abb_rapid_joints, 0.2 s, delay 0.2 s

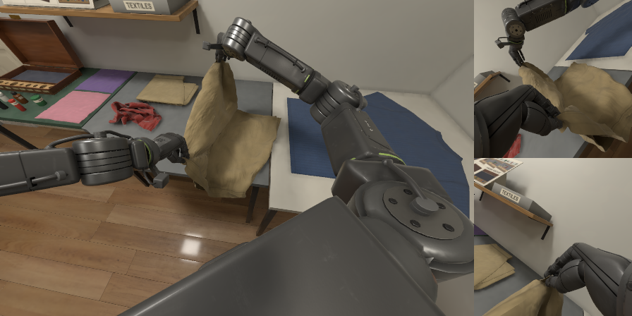R joints 76 43 -60 88 30 -64 68, 713 -246 279, 51 11 -85, 82 -34 45, 0, tips 9 33 104, 18 41 105, 1 44 106, -10 38 102, -23 39 92. L joints 108 38 -110 133 48 -45 69, 418 -11 172, 13 -15 -98, -65 74 -20, 0, tips 13 -31 105, 19 -44 106, 3 -43 107, -11 -38 102, -23 -40 92. Torso joints 615. Base. Head -26 54. Camera 119 -32 535, 52 -25 -82, -44 -90 0
T_ROB_R: MoveAbsJ [75.9,42.9,-59.5,88.1,29.6,-64.1,67.9], vmax, fine, tool0;
T_ROB_R: g_MoveTo 0.0;
T_ROB_R: Set_thumb [9.4,33.1,104.3];
T_ROB_R: Set_index [18.0,41.2,105.2];
T_ROB_R: Set_middle [1.2,43.7,106.2];
T_ROB_R: Set_ring [-10.3,38.1,102.0];
T_ROB_R: Set_little [-23.4,39.3,91.9];
T_ROB_L: MoveAbsJ [107.8,37.7,-109.9,133.0,48.0,-45.4,68.5], vmax, fine, tool0;
T_ROB_L: g_MoveTo 0.0;
T_ROB_L: Set_thumb [12.7,-31.4,104.8];
T_ROB_L: Set_index [18.7,-44.1,106.1];
T_ROB_L: Set_middle [3.2,-42.9,106.9];
T_ROB_L: Set_ring [-10.8,-38.1,101.7];
T_ROB_L: Set_little [-22.8,-40.2,92.0];
Set_torso [614.8];
Set_base [0.0,0.0,0.0];
Set_head [-25.9,54.4];

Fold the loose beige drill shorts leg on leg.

T_ROB_R: MoveAbsJ [78.9,33.4,-62.7,78.3,25.5,-62.7,69.2], vmax, fine, tool0;
T_ROB_R: Set_thumb [17.8,67.6,84.2];
T_ROB_R: Set_index [15.3,21.1,94.2];
T_ROB_R: Set_middle [4.5,31.2,99.4];
T_ROB_R: Set_ring [-10.2,37.9,102.2];
T_ROB_R: Set_little [-23.2,40.1,91.8];
T_ROB_L: MoveAbsJ [108.8,42.8,-112.1,131.3,50.1,-41.8,63.2], vmax, fine, tool0;
T_ROB_L: Set_thumb [17.2,-67.1,84.7];
T_ROB_L: Set_index [14.8,-20.9,94.4];
T_ROB_L: Set_middle [4.1,-29.3,99.1];
T_ROB_L: Set_ring [-10.7,-38.8,102.5];
T_ROB_L: Set_little [-22.7,-40.7,91.6];
Set_base [0.0,-0.1,0.0];
